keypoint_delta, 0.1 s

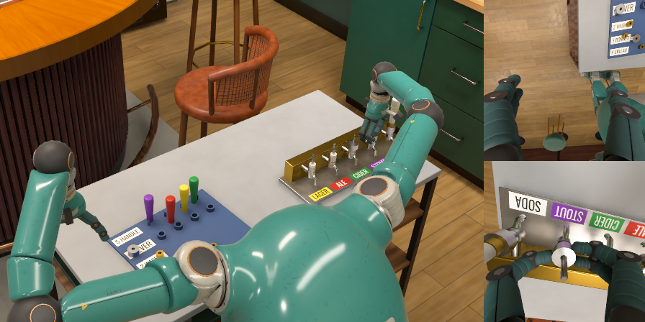R 456 1249 1715, 0 100 0, -60 0 -80, 24, tips 0 -23 129, 12 18 130, -12 18 131. L -323 1028 992, 1 100 0, 87 -1 50, 126, tips 0 75 145, 12 -74 147, -12 -74 147. Base. Camera 1335, 2 62 78, 100 -4 0

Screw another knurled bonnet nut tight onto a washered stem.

R501500500500500478501500522t500505498i500496499m500495499 L500500500 B500500500
